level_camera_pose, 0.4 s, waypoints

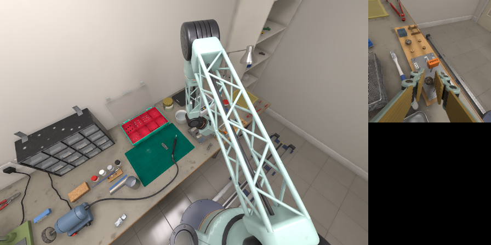R 292 954 541, 70 71 9, 13 0 -99, 26. Base. Camera 1758, 0 83 56, 100 0 0
R573738385570571509513500401026 B500500500

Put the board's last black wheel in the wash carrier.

R573725385570571509513500401034
